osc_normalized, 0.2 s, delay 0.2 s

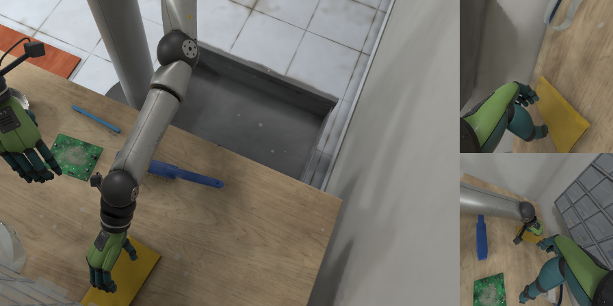R 588 -80 1125, 0 0 -100, 91 41 0, 96, tips 15 -12 123, 21 106 124, 4 106 125, -13 107 122, -28 104 102. L 818 33 941, 41 27 -87, -64 77 -5, 55, tips 15 -12 124, 21 -82 126, 4 -82 125, -12 -83 122, -28 -85 109. Camera 905 225 1872, -34 8 -93, 10 99 5

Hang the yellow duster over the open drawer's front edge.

[0.000, 0.000, 0.000, 0.000, 0.000, 0.000, -1.00, 0.000, 0.000, 0.000, 0.000, 0.000, 0.000, 0.000, 0.000, 0.000, 0.000, 0.000, 0.000, 0.000, 0.000, 0.000, -0.004, 0.023, -0.120, 0.000, 0.000, 0.000, -0.15, 0.000, 0.000, 0.000, 0.000, 0.000, 0.000, 0.000, 0.000, 0.000, 0.000, 0.000, 0.000, 0.000, 0.000, 0.000]
